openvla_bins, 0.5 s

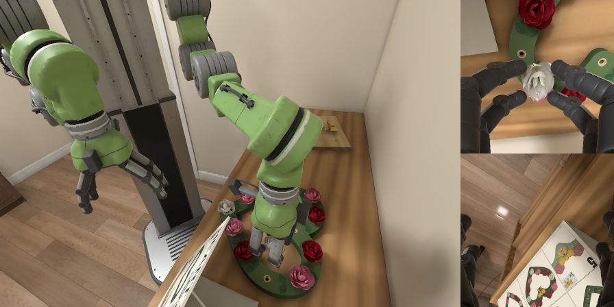R -216 85 440, 10 81 58, 98 -18 10, 126, tips 18 -74 147, 18 74 147, -18 74 147, -18 -74 147. L 87 178 414, 8 80 59, 54 -54 65, 23, tips 19 20 144, 18 -18 145, -18 -19 145, -18 19 145. Base. Camera 512, -8 -81 -58

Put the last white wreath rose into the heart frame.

128 128 128 128 128 128 255 128 128 128 128 128 128 128 128 128 128 128 128 119 138 114 128 128 128 47 128 130 128 128 124 129 128 125 129 128 131 128 128 128 128
